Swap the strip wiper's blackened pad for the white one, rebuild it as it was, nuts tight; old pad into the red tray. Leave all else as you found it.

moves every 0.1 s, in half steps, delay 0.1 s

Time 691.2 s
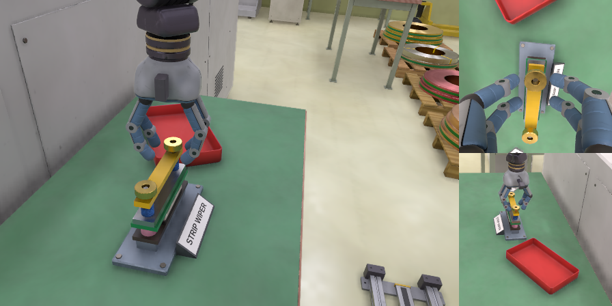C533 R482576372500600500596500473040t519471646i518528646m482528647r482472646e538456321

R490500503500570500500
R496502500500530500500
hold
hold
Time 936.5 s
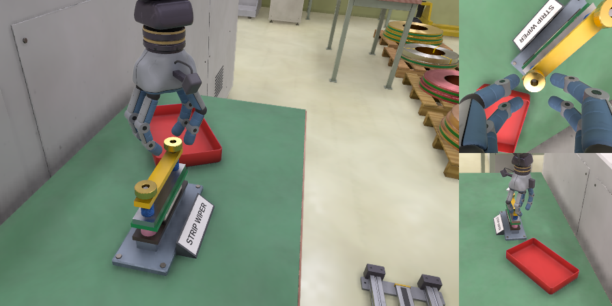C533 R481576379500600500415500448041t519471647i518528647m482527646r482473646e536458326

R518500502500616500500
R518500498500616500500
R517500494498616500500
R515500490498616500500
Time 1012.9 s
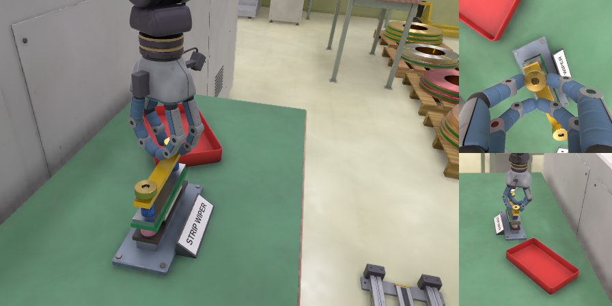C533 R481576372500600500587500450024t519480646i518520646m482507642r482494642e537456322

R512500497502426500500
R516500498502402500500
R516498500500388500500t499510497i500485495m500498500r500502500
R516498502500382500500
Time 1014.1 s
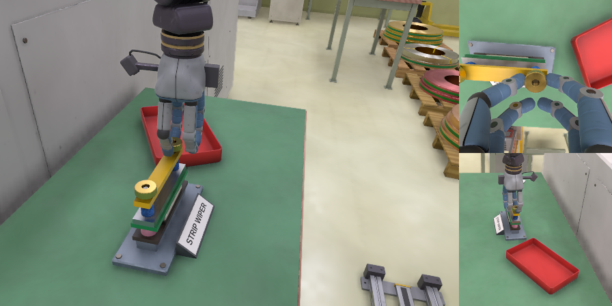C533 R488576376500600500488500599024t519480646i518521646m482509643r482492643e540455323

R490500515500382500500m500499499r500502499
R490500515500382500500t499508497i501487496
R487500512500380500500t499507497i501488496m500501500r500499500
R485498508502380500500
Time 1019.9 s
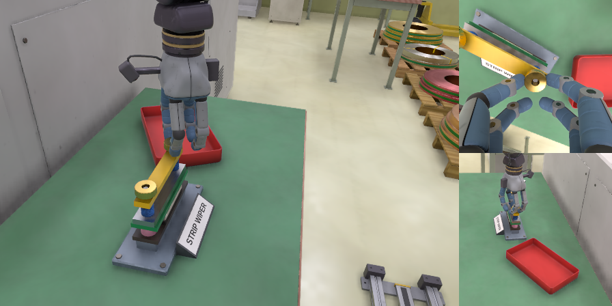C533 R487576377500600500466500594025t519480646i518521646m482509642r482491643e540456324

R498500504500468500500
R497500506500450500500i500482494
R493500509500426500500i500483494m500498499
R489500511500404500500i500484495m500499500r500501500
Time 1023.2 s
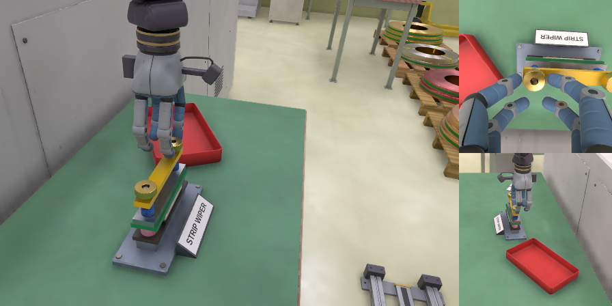C533 R479576377500600500470500405038t519472647i518526647m482521645r482479645e535458325

R510500515498616500500m500505501r500495501
R514500513498616500500
R515500508500616498500
R517500504500616498500m500501500
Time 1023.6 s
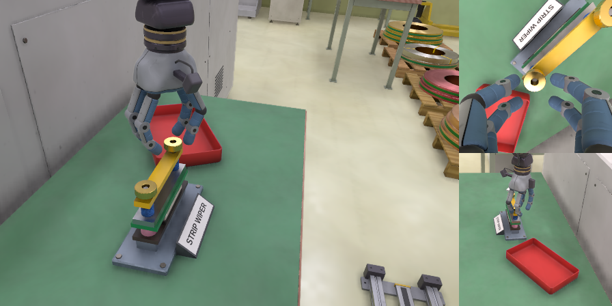C533 R481576380500600500410500457040t518472647i518528647m482527646r482473646e536458326

R518500502498616500500
R518500498498616500500
R515502494500616500500
R515500490500616500500
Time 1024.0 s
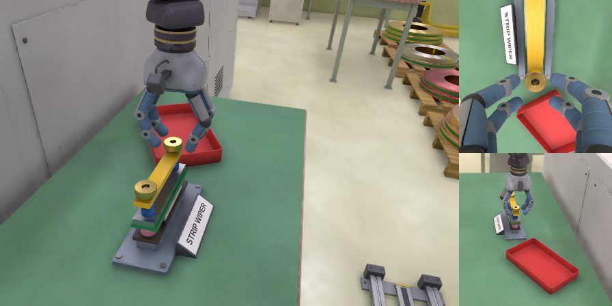C533 R485576380500600500407500536040t518472647i518528647m482528646r482472646e538457325

R515500488500616500500
R511500487498616500500
R506502483498616500500
R504500483498616500500
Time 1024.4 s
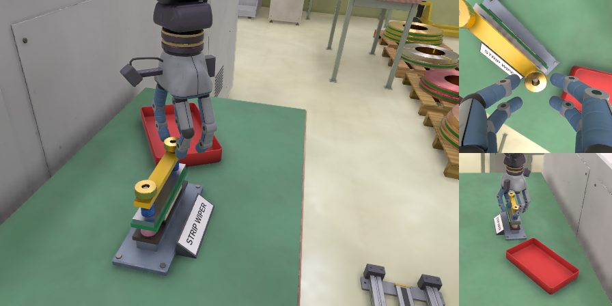C533 R487576377500600500462500592040t518472647i518528647m482528646r482472646e540456323

R500500484500616498500
R498500482500616498500
R494500483498616500500
R490500485498616500500
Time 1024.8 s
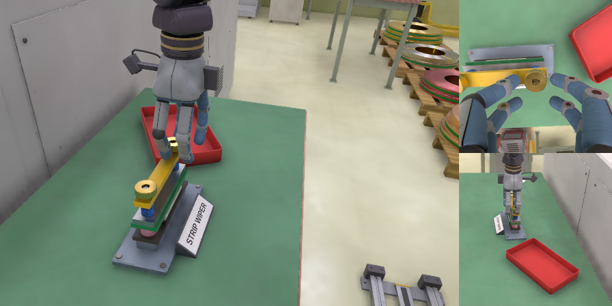C533 R487576374500600500541500591040t518472647i518528647m482528646r482472646e540455321

R487500489500616500500
R485500490500616500500
R483500494500616500500
R481500496498616500500
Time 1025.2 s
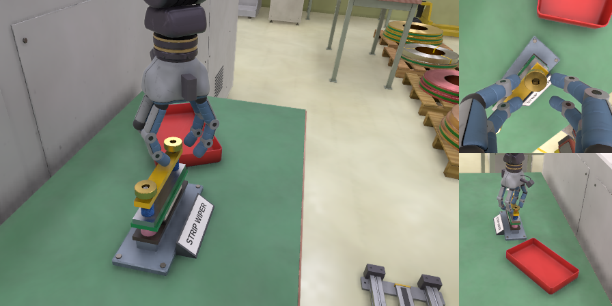C533 R485576372500600500590500543040t518472647i518528647m482528646r482472646e539455321

R482500500498616500500
R484500504498616500500
R487502506500592500500
R492500503500548500500
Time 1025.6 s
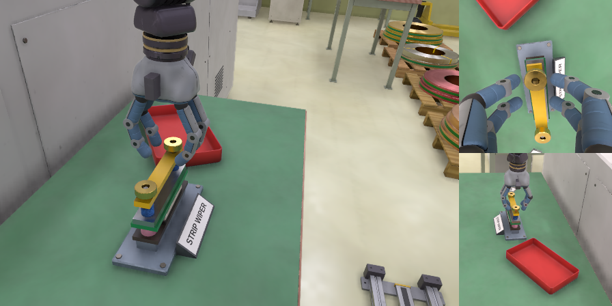C533 R481576372500600500589500455040t518472647i518528647m482528646r482472646e537456322

hold
hold
hold
Rt500504500i500496500m500497500r500503500
Rt500506500i500495500m500493500r500505500
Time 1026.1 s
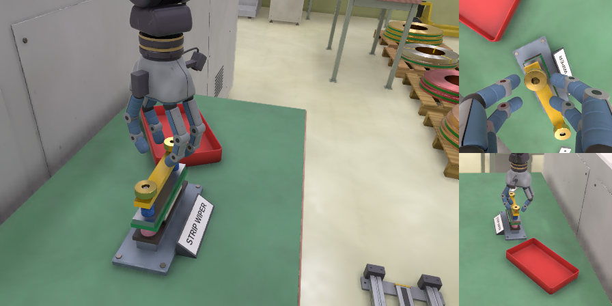C533 R481576372500600500583500445040t518472647i518528647m482528646r482472646e537456322

Ri500495500m500494500
Rt500506500i500495500r500504500
Rt500505500i500495500m500495500r500504500
Ri500495500r500504500
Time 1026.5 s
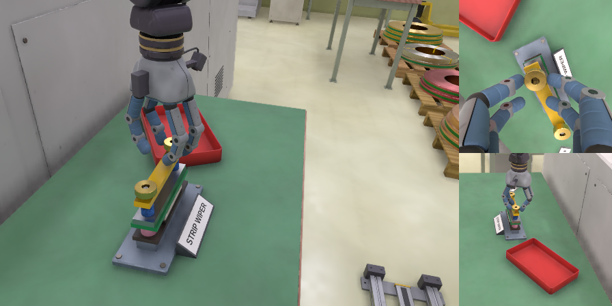C533 R481576372500600500583500445028t518479647i518523647m482522646r482477646e537456322

Rt500503499i500497499m500498500r500502500
Rt500507498i500490497m500494498r500507498
Rt500511495i500484494m500488495r500512495
Rt500513495i500482494m500486495r500514495
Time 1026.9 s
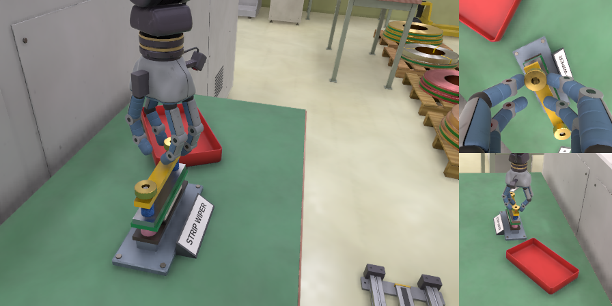C533 R481576372500600500584500445025t518480647i518521647m482517646r482483646e537456322

R502500500500496500500t500514495i500481493m500489496r500511496
R504500500500486500500i500482494r500505499
R506500497500470500500t500512496i500484494m500499500r500501500
R508500497500450500500t500510497i500486496m500502501r500498501
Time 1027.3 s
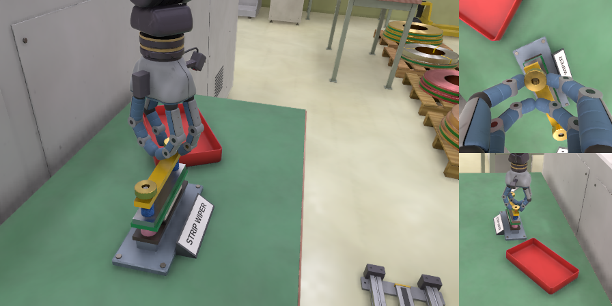C533 R481576372500600500587500451024t518481647i518520647m482506642r482493642e537456321

R512500497502426500500t500509498i500489497m500504502r500496502
R516500496502402500500t500508498i500491498m500505502r500495502
R516498500502388500500t500507498i500492498m500506502r500494502
R516500502500382500500t499506498i500494498m500506502r500495502
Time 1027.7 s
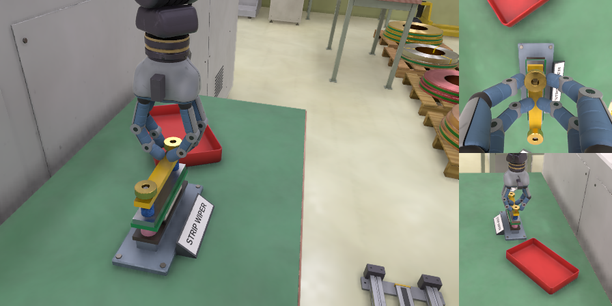C533 R484576371500600500600500504025t519480647i518521647m482510644r482489644e539455321

R517500508500382500500t499505498i500495498m500505501r500495501
R515500510500382500500t499504498m500504501r500496501
R512498515502382500500t500504498r500498500
R508498515502380500500t500507498i501490497m500497499r500503499
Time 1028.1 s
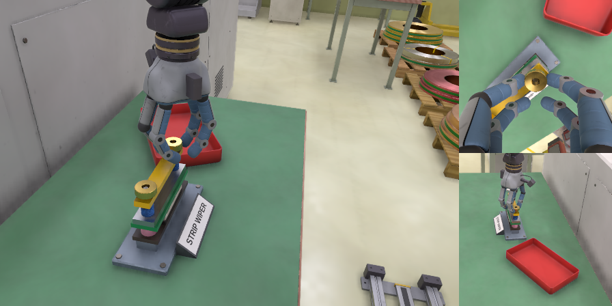C533 R487576373500600500565500576026t518480647i518522647m482516645r482484645e540455321

R506500517502380500500t500512496i501485495m500491497r500509497
R502500518500382500500t500513496i501481494m500488496r500512496
R500500518500382500500t499512496i501484494m500493497r500507497
R498500516500382500500i501485495m500497499r500503499
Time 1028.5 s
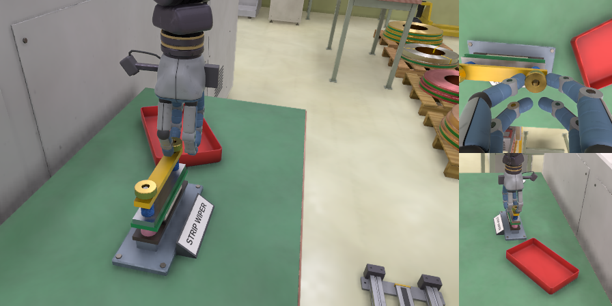C533 R487576376500600500498500600023t520481647i518520646m482509643r482490643e540455323

R494500515500380500500t499509497i501487496m500502501r500497501
R490500515502380500500t499507497i501491497m500505502r500495502
R489500513502380500500t499506498i501492498m500507502r500493502
R483500508502382502500t499505498i501494498m500507502r500493502
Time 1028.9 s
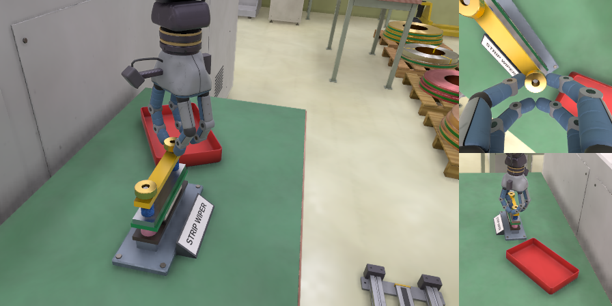C533 R486576379500600500419500558024t519480647i518521647m482509643r482490643e538457325

R483500506500382502500t499507498i502492498m500503501r500497501
R482500500500382500500i502491497m500499500r500501500
R482500498502380500500t499509497i502489497m500497499r500503499
R481500494502380500500t499511496i502488496m500495498r500505498
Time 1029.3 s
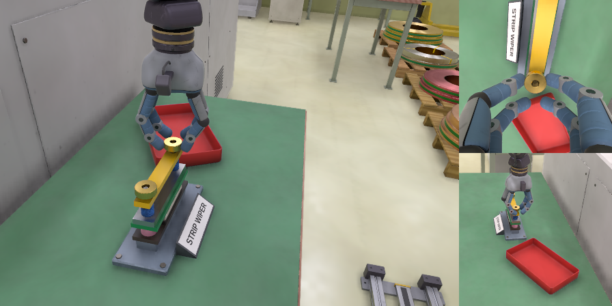C533 R483576380500600500402500480025t519480647i518521646m482513644r482486644e536458326

R485500490502382500500t499508498i502492498m500501500r500500501
R485498490502382502500i502492498m500500501r500500501
R488500485500380500500t499507498i502493498m500503501r500497501
R490500485500380500500i502493498
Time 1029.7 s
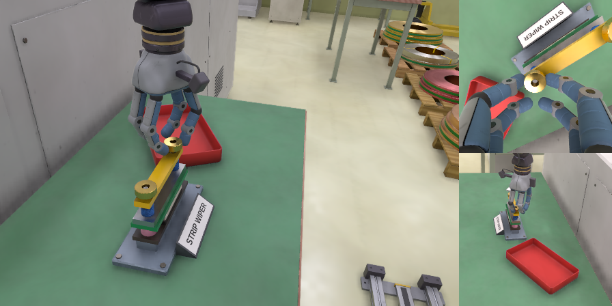C533 R480576378500600500440500420024t519480647i518520647m482512644r482488644e536458325

R496500482500382500500i502493498
R500498480500382502500t500506498i502494499m500502501r500498501
R500500482500394502500t500507498i502494499
R504500485500416500500t500508498i502493498m500500501r500500501
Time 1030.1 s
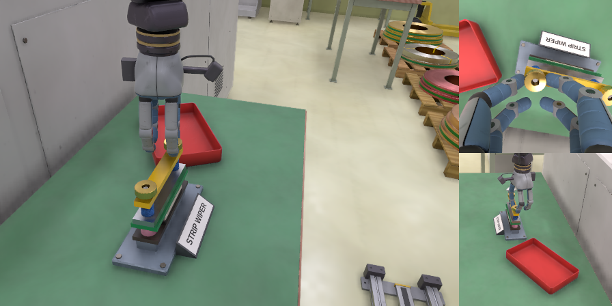C533 R479576375500600500528500404025t519479647i518521647m482514645r482485645e536457323

R503500492500444500500t499509497i502491497m500498499r500502499
Ri503490497
R502500498i503491497
R502500498500500500500t499507498i503492498
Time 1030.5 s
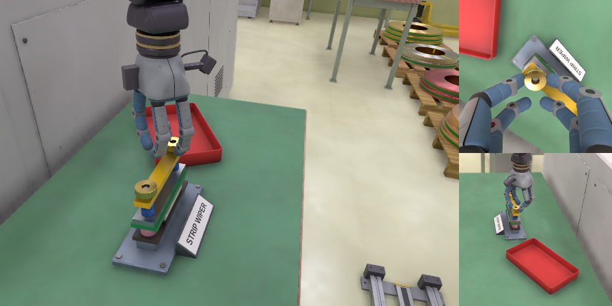C533 R479576373500600500558500418024t519480647i518521647m482513644r482487644e536457322

Ri503492497m500501500r500499500
R500500500500504500500t500504499i501496499
R500500500500510500500t500501500i500501500m500500501r500500501
R498500502500520500500t500500499m500501500r500499500
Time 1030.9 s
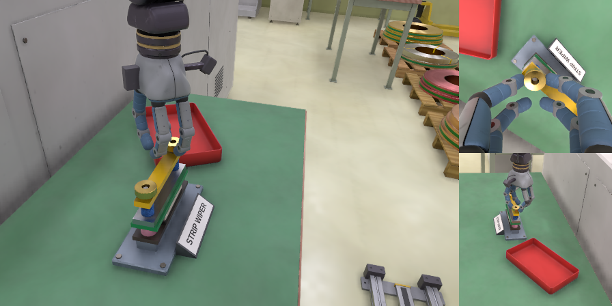C533 R480576373500600500556500417026t518479647i518521647m482513644r482486644e536457322

R496500504500534500500t500500499i500501500
R497500508500560500500t500500499i500501500m500501500r500499500
R497500512500588500500t500499500i500502500m500502500r500498500
R500500516498608500500t500496500i500505500m500506500r500494500
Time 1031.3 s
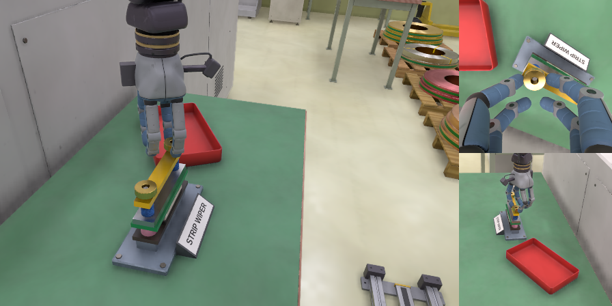C533 R479576375500600500519500402029t518477647i518522647m482514644r482485645e536457323

R502500518498616500500t500493500i500507500m500511501r500489501
R504500518498618498500i500505500m500511502r500489502
R508502515500618498500t500497500m500509502
R512502515500616500500t500500499r500495501
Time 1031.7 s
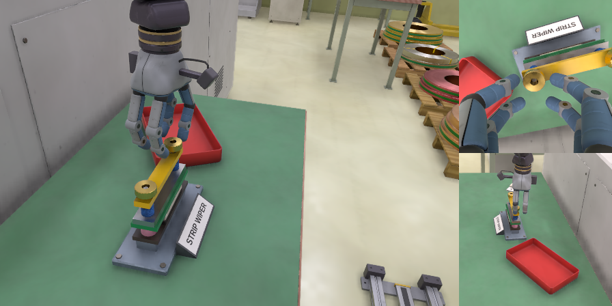C533 R480576378500600500442500419042t518471647i518528647m482525646r482475646e535458325

R514500513500616500500
R515500508498616500500
R517500504498618500500t500501500m500501500
R518500502500618500500
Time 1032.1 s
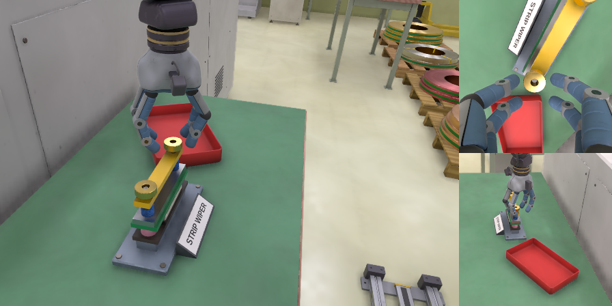C533 R483576380500600500401500487041t518471646i518528647m482527646r482472646e537458326

R518500498500618500500
R515500494498616500500
R515500490498616500500
R513500488498616500500
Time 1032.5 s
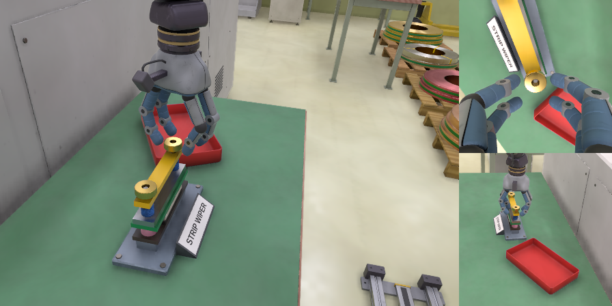C533 R486576379500600500423500564040t518472646i518528647m482528646r482472646e539457325

R511498487500618500500
R507500487500592498500
R503500492500548498500
R500500498500514500500
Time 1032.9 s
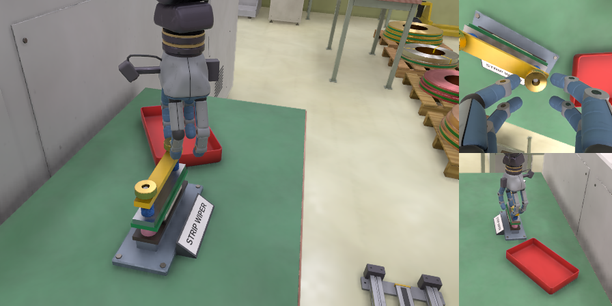C533 R488576377500600500474500597040t518472646i518528647m482528646r482472646e540455323

hold
hold
Rt500503500i500496499m500497500r500503500
Rt500506500i500494499m500495500r500507500
Rt500504500i500494500r500506500
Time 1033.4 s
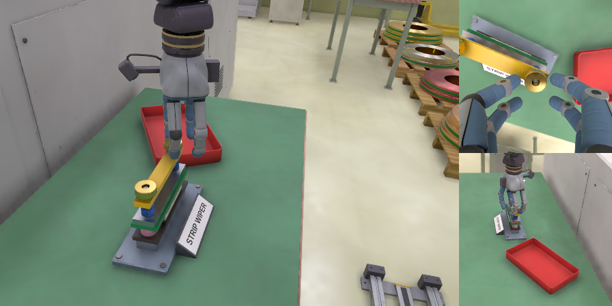C533 R488576377500600501475499597037t518474646i518527647m482527646r482473646e540455323

Rt500504500i500495500m500495500
Rt500504500i500496500m500495500r500504500
Rt500504500i500499500r500504500
Rt500501499i500496499m500498499r500503499
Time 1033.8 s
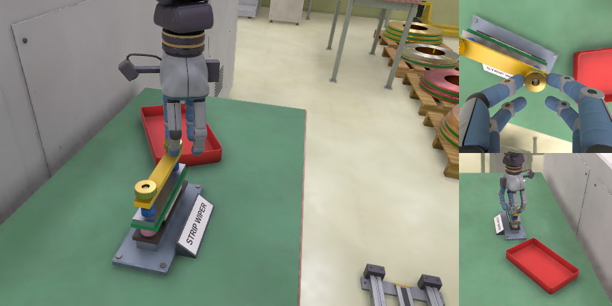C533 R488576377500600501475499597027t518479647i518522647m482520646r482480646e540455323

Rt500505498i500490497m500493497r500508497
Rt500509496i500483494m500487495r500513495
Rt500510497i500483494m500487495r500513495
R500500500500496500500t500511497i500482494m500490497r500510497
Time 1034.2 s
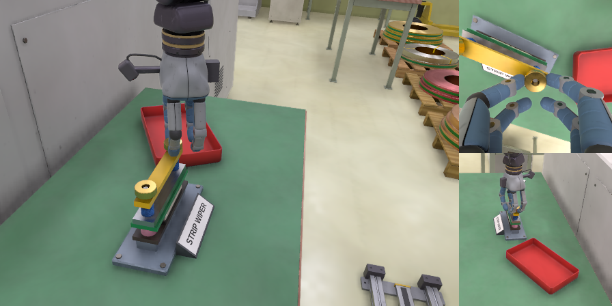C533 R487576377500600501475499597025t518480646i518521646m482510642r482491642e540455323

R500500502500486500500r500505499
R498500504500468500500
R497500506500448500500
R495500509500428500500r500502499
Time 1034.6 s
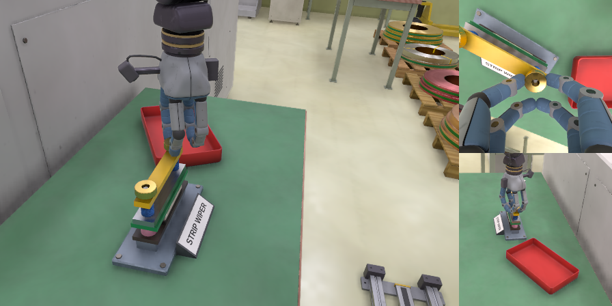C533 R487576378500600500456500590024t519480646i518520646m482507642r482494642e540456324

R493500511500410500500t499510497i500484495m500499500r500501500
R491500511500398500500t499509497i500485495r500500499
R487500508500394500500i500486495m500501500r500499500
R487500508502394500500t499507497i500487496m500501500r500498500
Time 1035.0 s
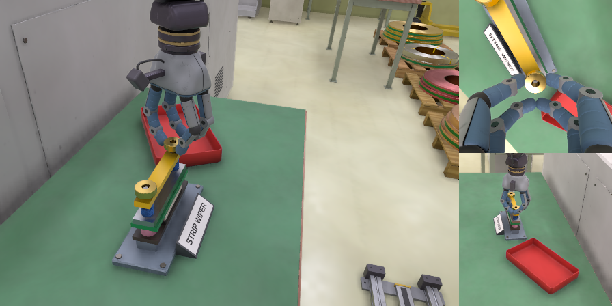C533 R485576379500600500410500543024t519480646i518520646m482507642r482493642e538457325

R485500506502394502500i500488496m500502500r500498501
R484500502502392500500m500501501
R484498502502392500500t499510496i501486495m500498499r500502499
R484500498500394500500t499512496i501485495m500496499r500504499
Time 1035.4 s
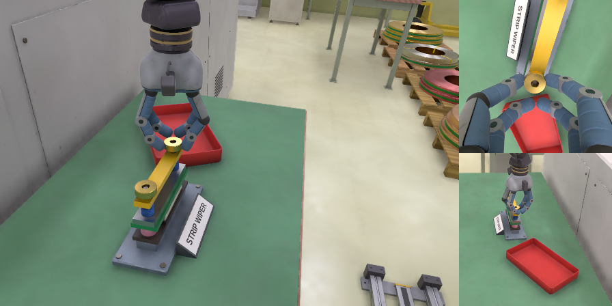C533 R482576380500600500404500470024t519480646i518520646m482509643r482492643e536458326

R485500492500394500500i501484494r500504498
R485498492502394502500i501484494m500497499
R488498487502392502500i501484494
R492500485500394500500i501484494
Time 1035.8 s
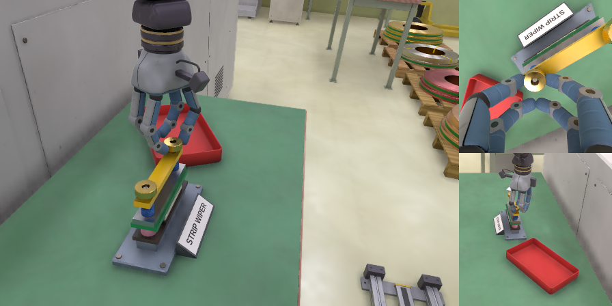C533 R480576378500600500449500414024t519480646i518520646m482507642r482493642e535458325

R492500485500394500500
R498500482500394500500
R502500482500392502500
R502500484500402500500
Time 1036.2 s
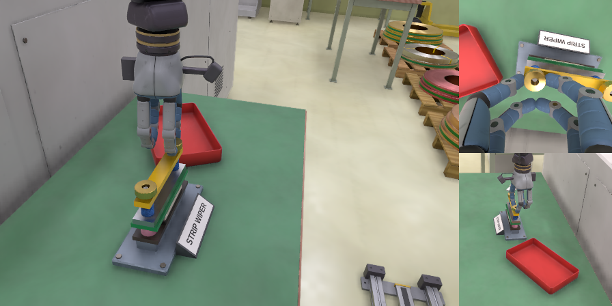C533 R479576375500600500521500402024t519479646i518519646m482507642r482493642e535458323

R505500487502420500500i501485495
R503500492502446500500
R502500496500474500500
R500500500i501486496r500502500
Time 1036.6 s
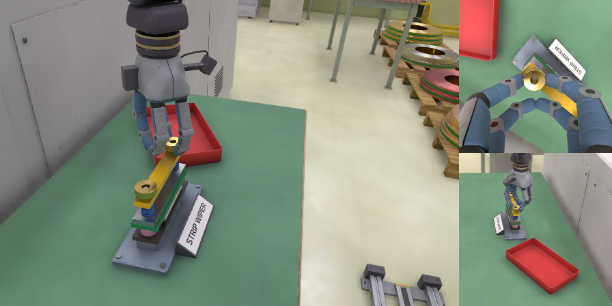C533 R480576373500600501557500418024t519479646i518519646m482507642r482493642e536457322

hold
hold
R500500500500506500500t500506498i501493498m500499500r500501499
R500500502500514500500t500499500i500499500m500499500r500500499
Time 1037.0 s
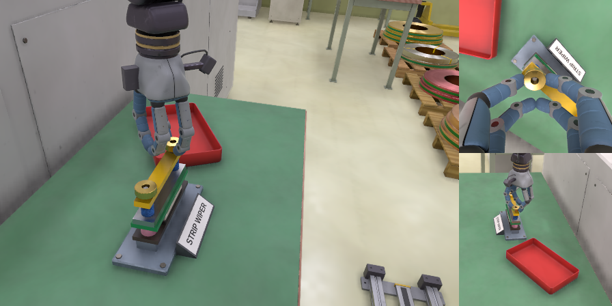C533 R479576373500600500556500417024t519479646i518520646m482507642r482493642e536457322

R498500504500528500500i500501500m500501500r500499500
R497500506500544500500r500499500
R497500510500572500500t500499500i500501500m500502500r500499500
R498500514500598500500m500502500r500498500
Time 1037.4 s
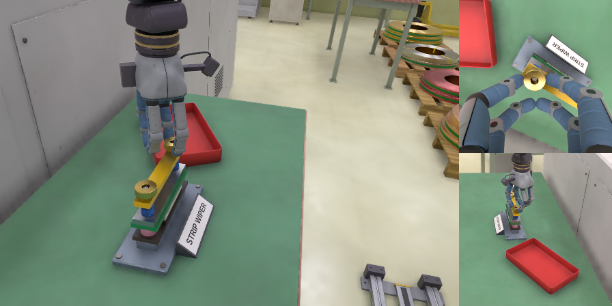C533 R479576374500600500536500407028t519477647i518521647m482508642r482492642e536457323

R500500518498612500500t500495500i500504500m500506501r500494501
R502502518498616500500t500493500i500507500m500515503r500485503
R506502517498616500500i500506500m500516504r500484504
R510500515500616500500t500498500m500513503r500487503
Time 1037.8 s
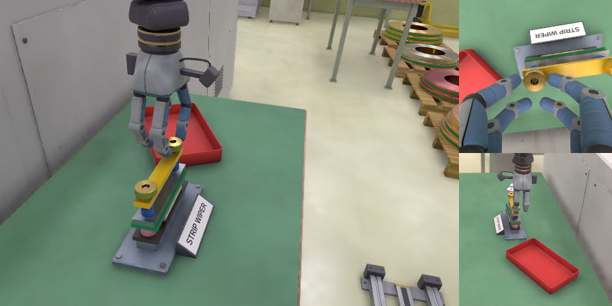C533 R479576378500600500451500413040t519471647i518527647m482520645r482481645e535458325

R514500513500616500500t500501500m500508502r500492502
R515500508500616500500
R515500506498616500500
R517500504498616500500r500498500
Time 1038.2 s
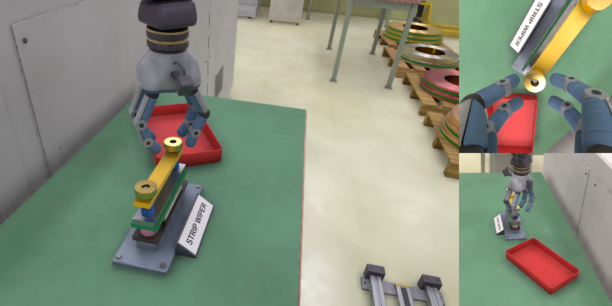C533 R482576380499600500403500476040t519472647i518528647m482527647r482473647e537458326

R518500500498616498500m500501500r500499500
R518500496500616498500
R515500492500616500500
R515500490500616500500
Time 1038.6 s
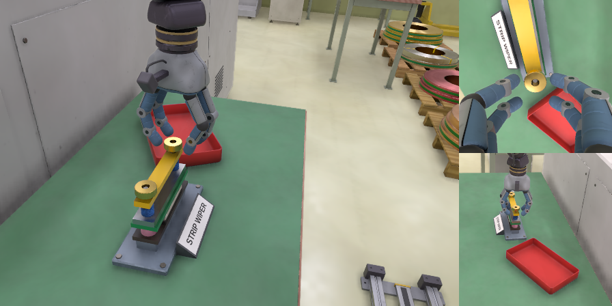C533 R485576380500600500411500545040t519472647i518528647m482528647r482472647e538457325

R511500489498616500500
R508500485498616500500
R506500483498616500500
R502500482500616500500
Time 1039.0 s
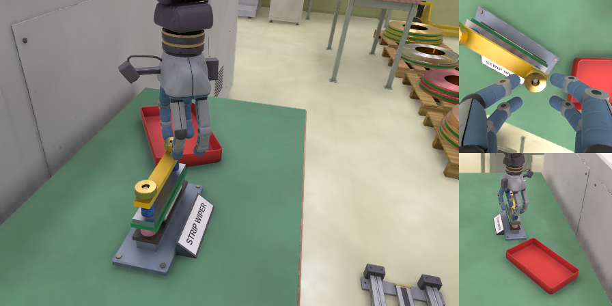C533 R488576377500600500471500596040t519472647i518528647m482528647r482472647e540456324

R498502482500616500500
R496500482498616500500
R492500485498616500500
R488500487498616498500
